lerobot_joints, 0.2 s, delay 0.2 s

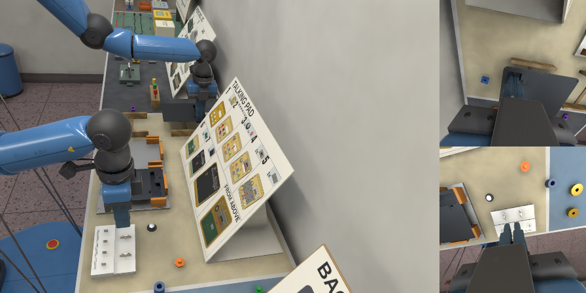R joints 19 -4 118 0 -111 -18, 390 -319 104, 5 -2 -100, -1 -100 2, 8. L joints -5 37 53 0 -89 -85, 643 161 65, 0 0 -100, -100 1 0, 0. Torso joints 731. Base. Camera 420 -825 667, 24 77 -58, 97 -22 12
{"right_j1.pos": 18.5, "right_j2.pos": -4.1, "right_j3.pos": 118.3, "right_j4.pos": 0.0, "right_j5.pos": -111.4, "right_j6.pos": -18.1, "right_grip.pos": 9, "left_j1.pos": -5.5, "left_j2.pos": 36.9, "left_j3.pos": 52.8, "left_j4.pos": 0.1, "left_j5.pos": -89.5, "left_j6.pos": -85.3, "left_grip.pos": 0, "t1.pos": 731.3, "forward.pos": 0.0, "left.pos": 0.0, "turn_left.pos": 0.0}

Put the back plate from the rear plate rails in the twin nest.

{"right_j1.pos": 18.5, "right_j2.pos": -4.1, "right_j3.pos": 118.3, "right_j4.pos": 0.0, "right_j5.pos": -111.4, "right_j6.pos": -18.1, "right_grip.pos": 10, "left_j1.pos": -6.5, "left_j2.pos": 21.0, "left_j3.pos": 80.2, "left_j4.pos": 0.1, "left_j5.pos": -101.4, "left_j6.pos": -84.3, "left_grip.pos": 0, "t1.pos": 731.4, "forward.pos": 0.0, "left.pos": -0.1, "turn_left.pos": 0.0}
